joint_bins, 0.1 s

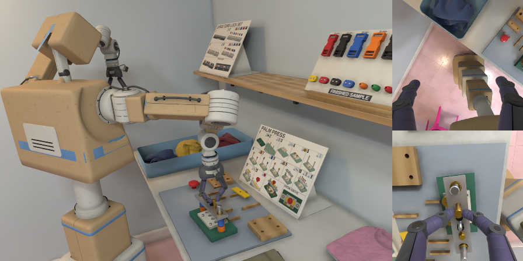R joints 91 80 -118 127 -67 -16 -5, 223 -431 903, 0 0 -100, -74 67 0, 11, tips 0 -13 145, 0 14 146. L joints 139 12 -112 87 -84 48 -111, 377 159 1237, 0 0 -100, 0 -100 0, 126, tips 0 75 146, 0 -74 147. Torso joints 589. Base. Camera -624 -977 1497, 78 55 -30, 54 -83 -10

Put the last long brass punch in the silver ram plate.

127 127 128 127 130 127 127 0 128 128 128 128 128 128 128 128 128 128 128 128 128 255 128 128 128 128 128 128 128 128 128 128
